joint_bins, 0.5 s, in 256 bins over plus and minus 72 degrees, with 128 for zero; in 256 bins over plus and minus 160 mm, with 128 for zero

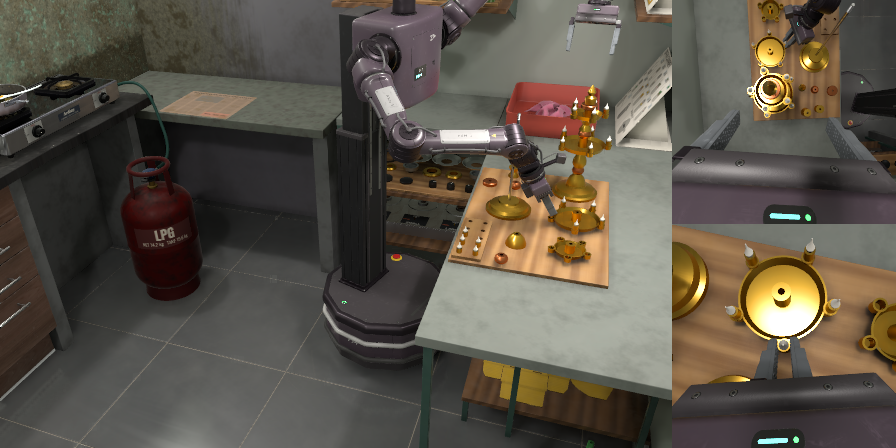R joints 54 31 -64 80 -55 -29 -102, 616 -72 840, 41 29 -87, 59 -81 0, 15. L joints 143 28 -135 71 -73 62 -129, 570 207 1235, 6 -35 -93, -99 -17 0, 110. Torso joints 736. Base. Camera 1108 -1688 1763, -54 67 -51, 79 61 -4

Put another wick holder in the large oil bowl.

127 127 127 126 130 128 126 69 128 128 128 128 128 128 128 255 128 128 128 128
